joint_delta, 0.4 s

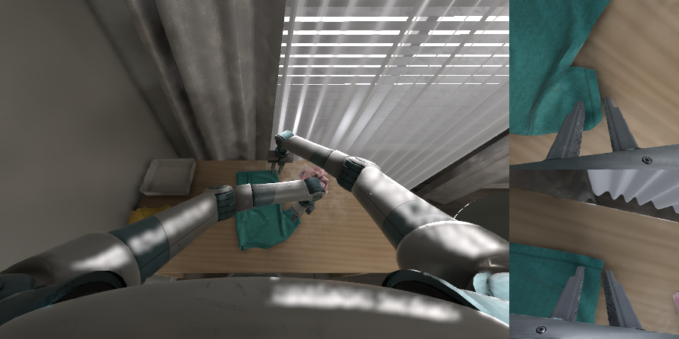R joints 54 15 -74 56 61 -72 36, 682 -125 780, 0 6 -100, 6 -100 -6, 30. L joints 43 -13 -86 67 -136 88 121, 420 -205 780, -4 4 -100, 65 -76 -6, 30. Torso joints 875. Base. Head 0 54. Camera 129 -2 1590, 58 0 -82, 0 -100 0

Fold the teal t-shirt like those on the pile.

R498497500492499504496500 L498499499495499496498500 B500500500
